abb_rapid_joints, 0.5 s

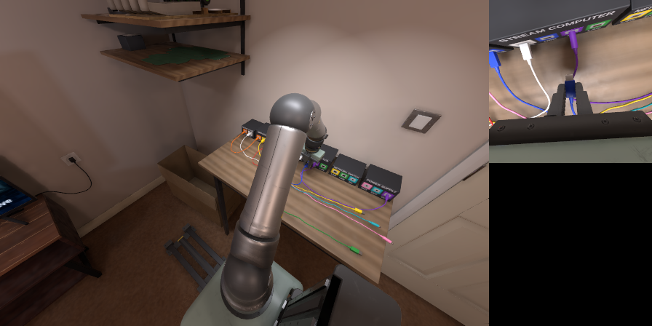R joints 73 38 -16 93 10 41 7, 95 -595 81, -3 -18 -98, -99 15 0, 15. Torso joints 529. Base. Camera -17 86 684, 44 -56 -70, -79 -61 0
MoveAbsJ [72.7,37.7,-15.5,92.8,10.5,40.9,6.9], vmax, fine, tool0;
g_MoveTo 14.9;
Set_torso [528.8];
Set_base [0.0,0.0,0.0];

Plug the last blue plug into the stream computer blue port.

MoveAbsJ [75.5,48.0,-12.0,79.0,10.9,43.7,1.2], vmax, fine, tool0;
g_MoveTo 0.0;
Set_base [0.1,0.0,0.0];
